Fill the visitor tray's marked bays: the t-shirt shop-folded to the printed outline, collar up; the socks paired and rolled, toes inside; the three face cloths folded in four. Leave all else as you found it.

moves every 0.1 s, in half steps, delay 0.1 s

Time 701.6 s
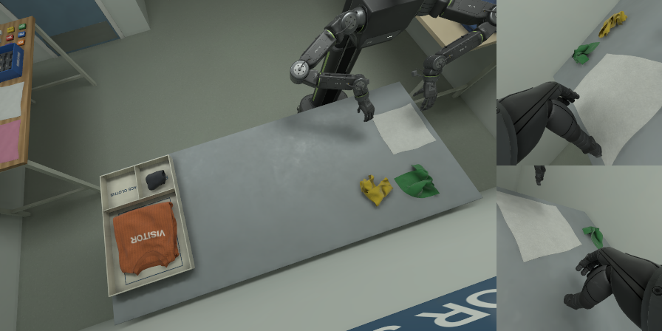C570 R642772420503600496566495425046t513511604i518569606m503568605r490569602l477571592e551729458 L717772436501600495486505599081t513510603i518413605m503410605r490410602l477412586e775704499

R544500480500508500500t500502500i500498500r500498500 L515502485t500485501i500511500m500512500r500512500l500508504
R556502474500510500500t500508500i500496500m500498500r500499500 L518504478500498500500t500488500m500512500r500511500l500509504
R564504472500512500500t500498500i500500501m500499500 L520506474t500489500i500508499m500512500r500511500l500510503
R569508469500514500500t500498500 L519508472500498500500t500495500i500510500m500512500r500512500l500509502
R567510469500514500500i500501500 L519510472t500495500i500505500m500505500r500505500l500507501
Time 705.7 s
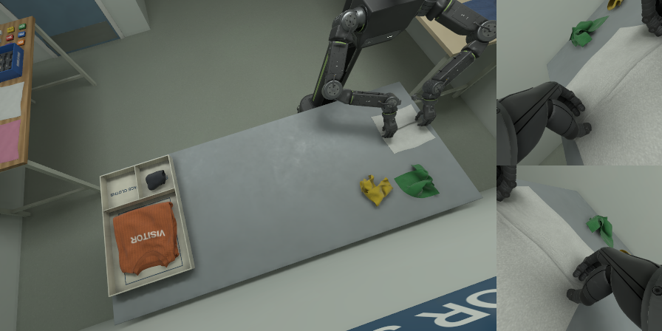C570 R679794403500600498539498408021t512520604i518553605m503555605r490553602l477553592e595748444 L726795418500600499478502598020t512479604i517446605m503447605r490447602l476444592e768715489

Rt500505500i500494500m500496500r500495500l500495500 Lt500495500i500505500m500505500r500506500l500506500
Rt500505500i500494500m500495500r500495500l500495500 Lt500495500i500505500m500505500r500506500l501506500
Rt500505500i500494500m500495500r500495500l501495500 Lt500495500i500505500m500505500r500506500l501506500
Rt500505500i500493499m500495500r500495500l501495500 Lt500495500i500505500m500505500r500506500l500506500
Rt500505500i500492498m500495500r500494500l500495500 Lt500494500i500505500m500506500r500506500l500506500
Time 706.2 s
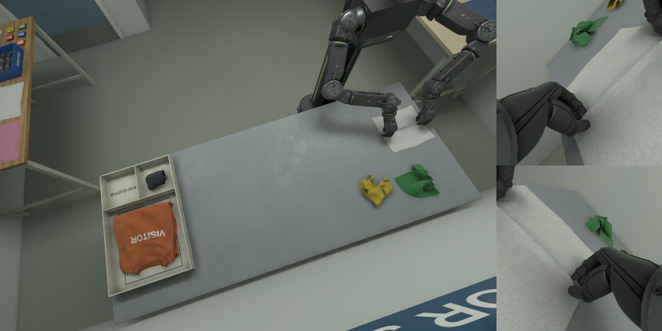C570 R679794403500600498539498408009t512526605i518546606m504548605r490546602l476546592e595748444 L726795418500600498478502598008t512474605i517452605m503454606r490455603l477453592e768715489

Rt500506500m500495500r500494500l500496500 Lt500493500i500505500m500506500r500505499l500505500
Rt500505500m500495500 Lt500493499i500506499m500506499
Rt500501500m500495500 Lt500492499i500506498
Rt500503499i499497499m500498499 Li500502499m501502499
Rt502519493i498489495m500495497 Lt501479492i499510496m501506497
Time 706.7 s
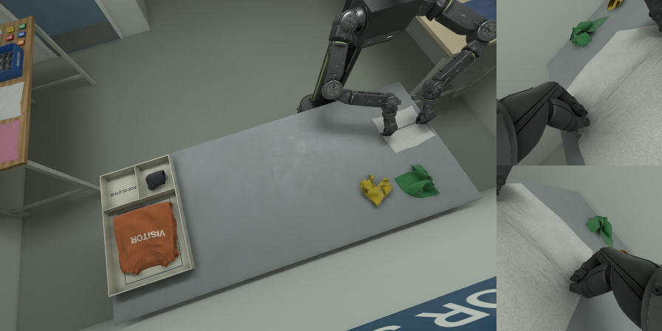C570 R679794403500600498539498408000t512530605i518542606m503542606r490539603l477540592e595748444 L726794418500600498478502598000t513470605i518457606m503459606r490462602l477460592e768715489

Rt505534482i497481490m501492494 Lt504465481i498519491m502511494
Rt507543472i496475485m501488493 Lt506456469i497526485m502515491
Lt506457470
hold
Li497527485
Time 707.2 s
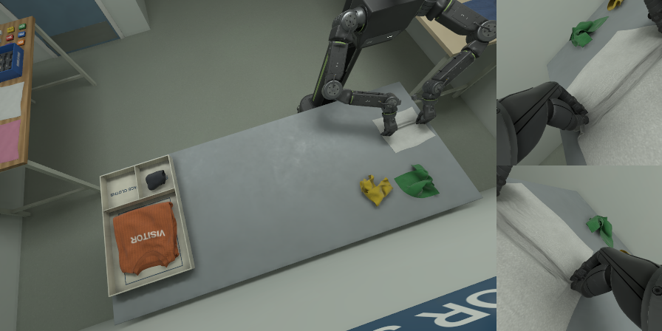C570 R679794403500600498539498408000t512534604i518542605m505542605r490538603l477540592e595748444 L726794418500600498478502598000t514467605i518456606m503461606r490462602l477460592e768715489

R498502502
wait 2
R498496502 L500496500
R498488502 L500490500
R498480500 L500480500
R498470500500500498500 L498470502498500500500
R498464502 L498464504
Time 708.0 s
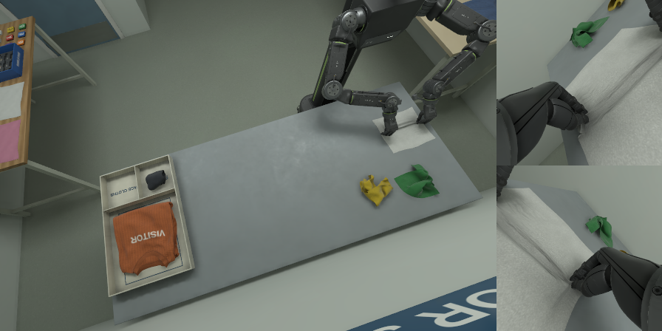C570 R679793403500600498539498408000t512535604i519541605m504542606r490538603l477540592e595748443 L726793418500600499478501598000t514466605i518456606m503462605r490462602l477460592e769714489

R498460502498500498500e497482488 L498460504498500498500e504476502
R500462502 L500462502
R500466502 L500464500
R498472502 L500472500498500500500
R498476502e499482488 L498476502
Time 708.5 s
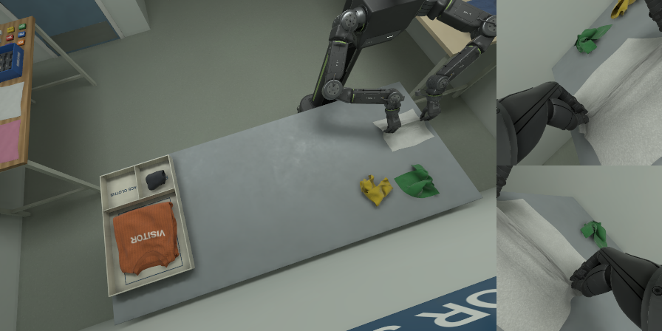C570 R679785403501600497539497408000t512535604i519541605m504542606r490538603l477540592e594745442 L726785418501600497478503598000t514466605i518456606m503462605r490462602l477460592e770709490

R498484502e499484490
Re499488492
hold
hold
hold
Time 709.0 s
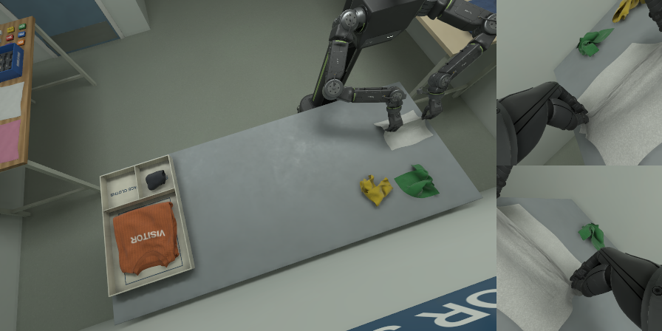C570 R679782403501600497539497408000t512535604i519541605m504542606r490538603l477540592e594742440 L726783418501600497478503597000t514466605i518456606m503462605r490462602l477460592e771708491

R498492502498500500500 L500490502
R498482502496500498500e497484492 L500480502498500498500
R498470500e494470484 L502470504496500498500
R498464500496500496500e492458479 L502464504494500499500
R496458500494500499500e492454479 L502460502494500499500
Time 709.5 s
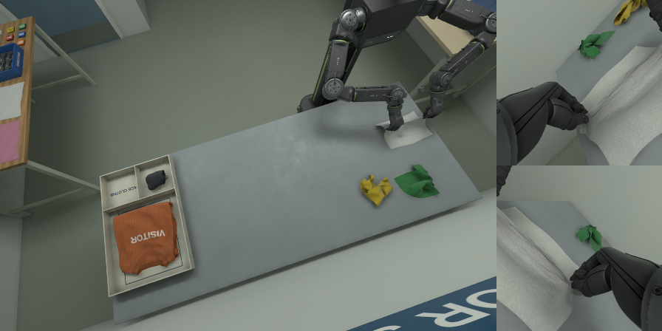C570 R679779403502600496539495408000t512535604i519541605m504542606r490538603l477540592e593740439 L727779418501600495478505597000t514466605i518456606m503462605r490462602l477460592e771707492

R496456500494500497500e490450479 L502456502494500499500
R496454498492500497500e490450481 L502454500492500499500
R496456496492500497500e490450481 L500456500492500499500
R493456491490500497500e490454485 L499456492488498497500
R492456485487500495500e489460489 L499458486487498495500
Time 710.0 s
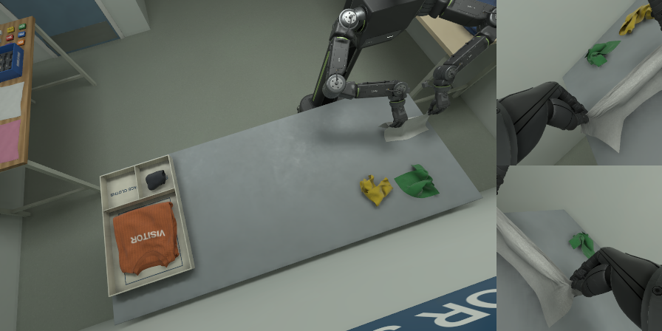C570 R679770402504599490538489408000t512535604i519541605m504542606r490538603l477540592e591730434 L727770418502599489478511597000t514466605i518456606m503462605r490462602l477460592e773703494

R493458475487500493500 L500458476485500495500
R493462469485500493500 L499462470485500495500
R494472462485500495500 L499470466486500497500
R494480460485500495500 L498482464486500497500
R494490458487500495500 L498490462486500497500
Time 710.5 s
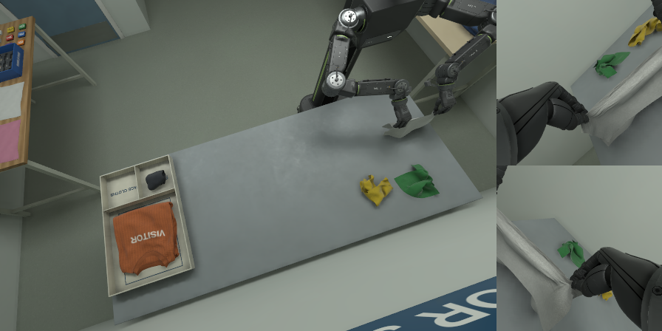C570 R678762395508598480538478410000t512535604i519541605m504542606r490538603l477540592e589724433 L727762411505598479478521595000t514466605i518456606m503462605r490462602l477460592e773701494

R494496460489500495500 L498496460488500497500e484504475
R494498458489500495500 L498498458490500497500
R494500456490500497500 L498500458490500497500
R494500456490500497500 L500500458490500497500
R494500458492500497500 L500500460492500499500
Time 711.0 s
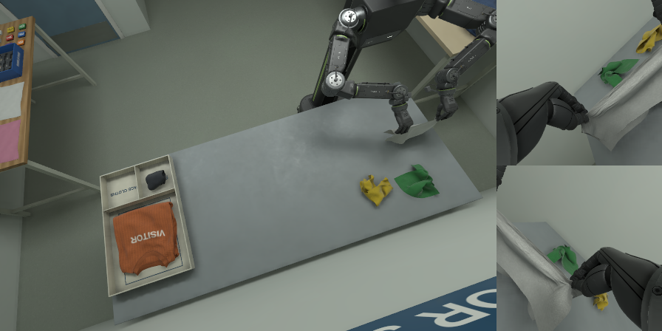C570 R677761386511595473537470412000t512535604i519541605m504542606r490538603l477540592e588724433 L726761402507595471479530593000t514466605i518456606m503462605r490462602l477460592e770702489

R497500466494500497500 L501500466492500499500
R495500472494500499500 L499500474
R496500484496500498500
hold
hold
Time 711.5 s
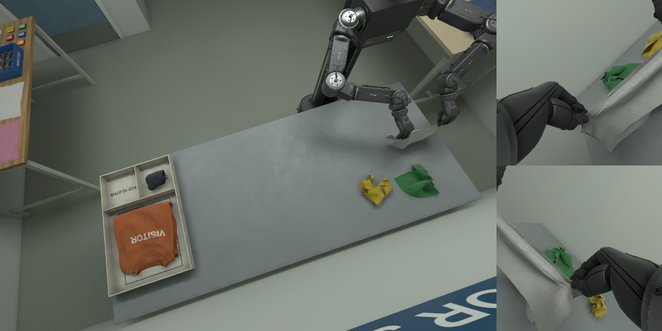C570 R677761379513594469537466413000t512535604i519541605m504542606r490538603l477540592e589724433 L726761395507594467479534592000t514466605i518456606m503462605r490462602l477460592e767704485

hold
hold
hold
hold
hold
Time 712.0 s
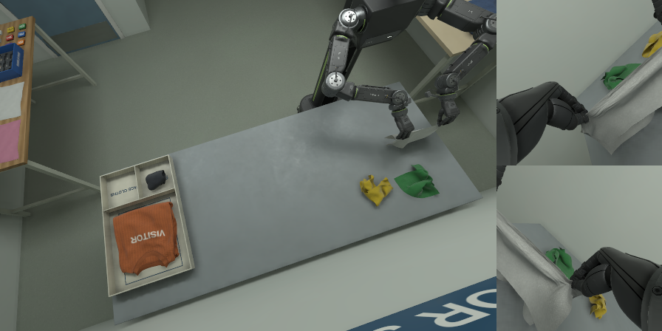C570 R677761379513594469536466413000t512535604i519541605m504542606r490538603l477540592e589724433 L726761395507594467479534592000t514466605i518456606m503462605r490462602l477460592e767704485

hold
hold
hold
hold
hold
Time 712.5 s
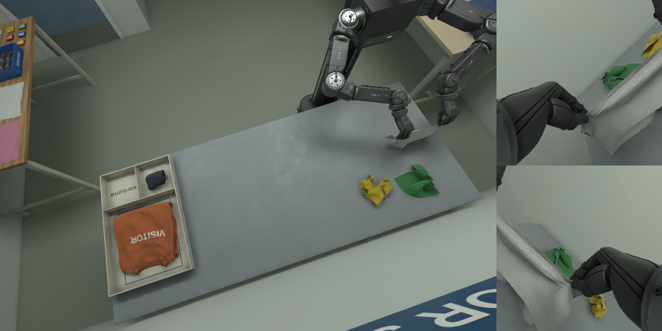C570 R677761379513594468536466413000t512535604i519541605m504542606r490538603l477540592e589724433 L726761395507594467479534592000t514466605i518455606m503462605r490462602l477460592e767704485

hold
hold
hold
hold
hold
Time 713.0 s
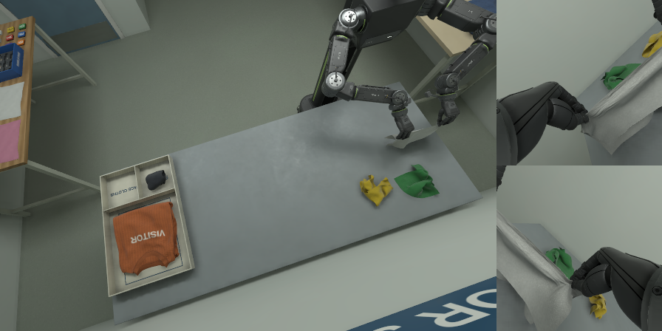C570 R677761379513594468536466413000t512535604i519541605m504542606r490538603l477540592e589724433 L726761395507594467479534592000t514466605i518455606m503462605r490462602l477460592e767704485

hold
R494502505 L499502506
R493504509 L497504510498500498500
R491508515498500500500 L496508517
R492510521496500498500 L496512520496500498500
R490514525 L494516525
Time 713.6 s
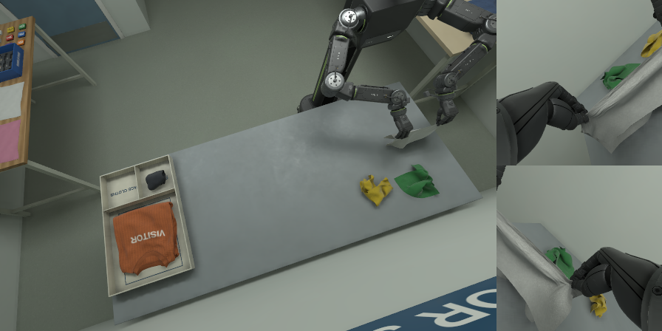C570 R677762381514594468536465414000t512535604i519541605m504542606r490538603l477540592e588725433 L725762397508594466480535591000t514466605i518455606m503462605r490462602l477460592e767705486

R491516527496500498500 L495518529496498498500e502510504
R489518527496500498500 L493518529496498498500
R489520527496500498500 L493518529496500498500
R489520527496500498500 L493520529496500498500
R489520527494500499500 L493520529496500498500
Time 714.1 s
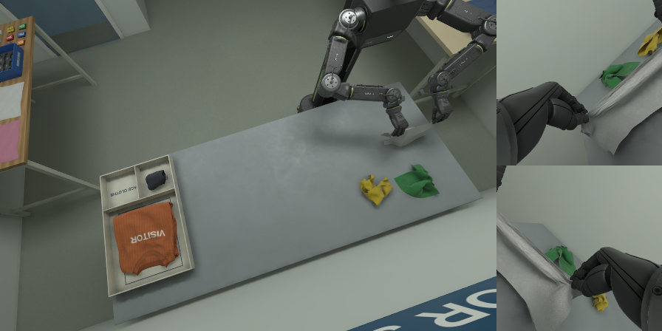C570 R675766386515593465536462415000t512535604i519541605m504542606r490538603l477540592e585729435 L724766402509592463480538590000t514466605i518455606m503462605r490462602l477460592e768707487

R489520527494500499500 L493520529494500499500
R489522527494500499500 L493522529494500499500
R488522525496500498500 L493522529494500499500
R488522525496500498500 L493522527
R488522525494500499500 L495522527494500499500
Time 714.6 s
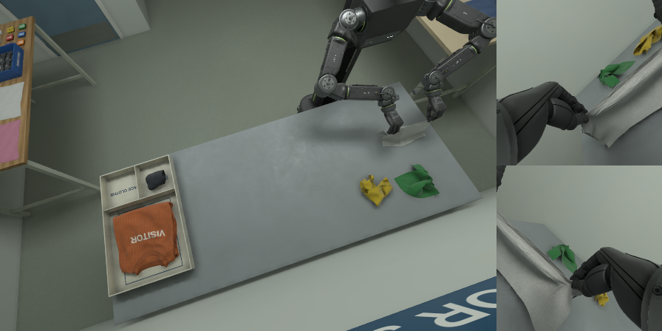C570 R673770392516591462535458416000t512535604i519541605m504542606r490538603l477540592e582733438 L722770408509591459480542588000t514466605i518455606m503462605r490462602l477460592e769712489

R489522527494500499500 L493522527
R490522525494500499500 L493524527494500499500
R490522525494500497500 L493522527494500499500
R490522525 L493522529494500499500e498518504
R489522527496500498500 L495522529494500499500e498516504
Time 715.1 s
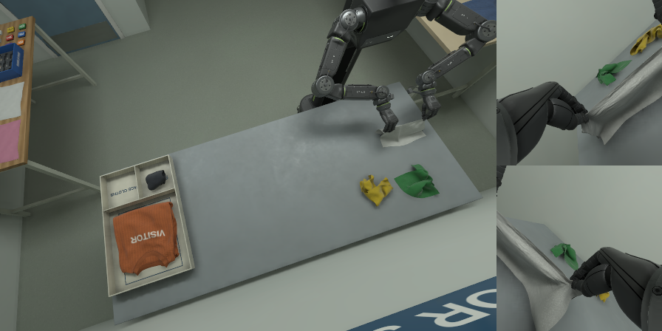C570 R672774396518589458535455418000t512535604i519541605m504542606r490538603l477540592e580737441 L721774412510589456481546587000t514466605i518455606m503462605r490462602l477460592e770716491

R489522527496500498500 L495522527
R488522525494500499500 L493524527496500498500
R490522525494500499500 L493524527496498498500
R490524525494500499500 L493524527494498499500
R490524525496500498500e493512511 L495524527494500499500
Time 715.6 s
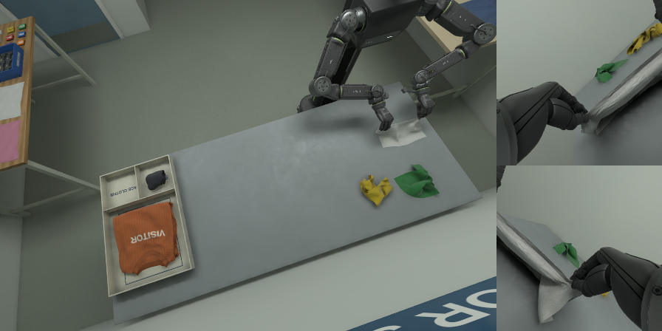C570 R670779402519587455534451420000t512535604i519541605m504542606r490538603l477540592e578740444 L719780418511587452481549585000t514466604i518455606m503462605r490462602l477460592e770720492

R488524525496500498500 L493522527
R488522525496500498500 L493524527496500498500
R488522525494500497500 L493522527496500498500
R490522525 L493524527494500499500e497532514
R490522525494500499500 L493522527e498536520
